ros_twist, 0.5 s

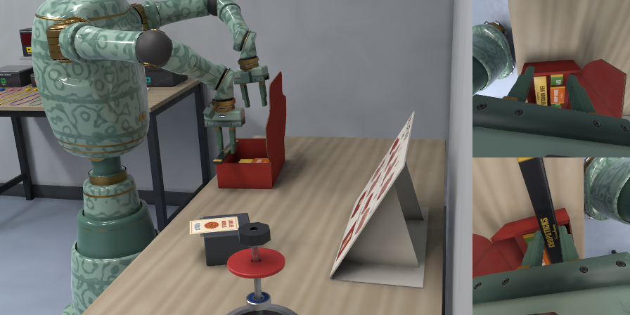R 451 -120 126, 0 1 -100, -100 4 0, 25. L 483 182 190, 12 -2 -99, 96 -25 12, 54. Base. Camera 906 -1857 686, -23 92 -31, 97 22 -7

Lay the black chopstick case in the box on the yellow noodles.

right_twist: {linear: {x: 0.023, y: 0.225, z: -0.011}, angular: {x: 0.00, y: 0.00, z: 0.05}}
right_gripper: {position: 0.022}
left_twist: {linear: {x: 0.000, y: 0.000, z: 0.000}, angular: {x: 0.00, y: 0.00, z: 0.00}}
left_gripper: {position: 0.054}
cmd_vel: {linear: {x: 0.000, y: 0.000}, angular: {z: 0.000}}
